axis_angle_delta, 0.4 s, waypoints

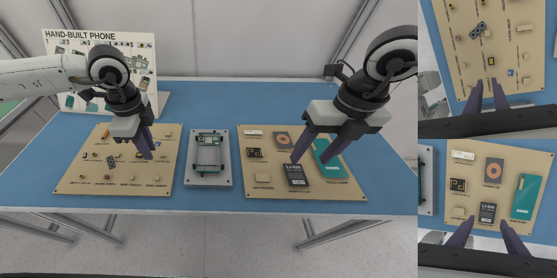R 400 -248 99, 0 1 -100, 1 -100 -1, 66. L 436 190 56, 1 -1 -100, 100 2 1, 22. Base. Head 2 50. Camera 147 3 460, 65 2 -76, 3 -100 0

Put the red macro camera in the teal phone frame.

right position: 0.0 0.0 0.1; rotation: -0.73 -0.68 0.08 0.1
left position: -6.2 11.9 -1.1; rotation: 0.47 0.88 0.01 0.6
base: 0.0 0.0 0.0
